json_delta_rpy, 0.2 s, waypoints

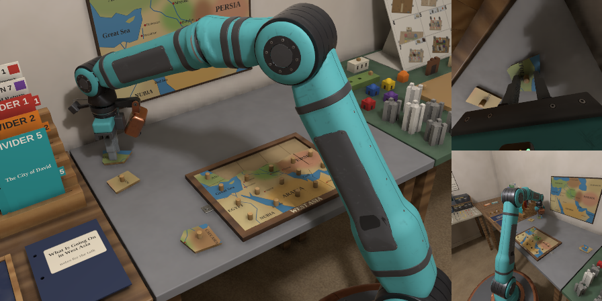R 551 645 20, 0 0 -100, 100 -9 0, 28. Camera -534 419 702, 83 -6 -55, -11 -99 -6

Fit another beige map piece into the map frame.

{"arm": {"position": {"x": -0.2, "y": -0.2, "z": 0.2}, "rotation": {"roll": 0.0, "pitch": 0.0, "yaw": -0.1}, "grip": 0.00}}
